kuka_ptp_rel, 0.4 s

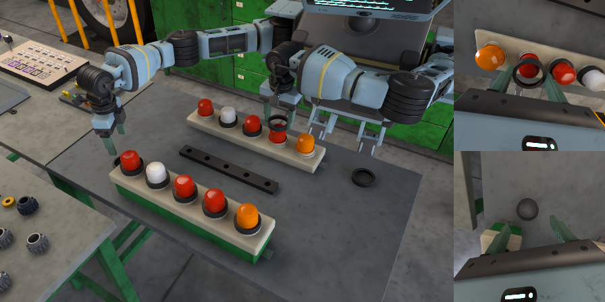R joints 125 47 -84 40 -95 99 -121, 618 -540 101, -1 1 -100, -92 -40 0, 81. L joints 133 -10 -87 92 103 -90 98, 349 -140 114, 1 0 -100, -7 -100 0, 63. Torso joints 361. Base. Camera 1153 146 816, -62 -36 -70, -47 88 -4

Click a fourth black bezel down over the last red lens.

R: PTP_REL {A1 -5.24, A2 0.03, A3 0.40, A4 -0.44, A5 0.49, A6 -5.07, A7 6.84}
L: PTP_REL {A1 -0.02, A2 0.05, A3 0.00, A4 0.02, A5 -0.01, A6 0.01, A7 -0.03}
L: GRIP(58.0)
